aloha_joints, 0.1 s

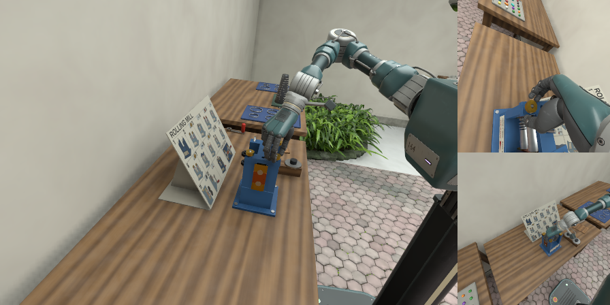R joints 120 56 -126 128 -97 36 -159, 440 -77 981, 0 0 -100, 60 80 1, 34, tips 15 22 124, 23 71 125, 7 72 125, -10 40 66, -22 39 59. Torso joints 683. Base. Camera 533 618 1362, 7 -87 -49, -99 -12 8
[2.093, 0.974, -2.202, 2.234, -1.690, 0.628, -2.771, 0.36, 0.015, 0.022, 0.124, 0.023, 0.071, 0.125, 0.007, 0.072, 0.125, -0.010, 0.040, 0.066, -0.022, 0.039, 0.059, 0.683, 0.000, 0.000, 0.000]

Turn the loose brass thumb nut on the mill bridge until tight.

[2.094, 0.975, -2.202, 2.237, -1.693, 0.631, -2.766, 0.28, 0.015, 0.028, 0.124, 0.023, 0.065, 0.125, 0.007, 0.066, 0.125, -0.010, 0.040, 0.066, -0.021, 0.039, 0.059, 0.683, 0.000, 0.000, 0.000]
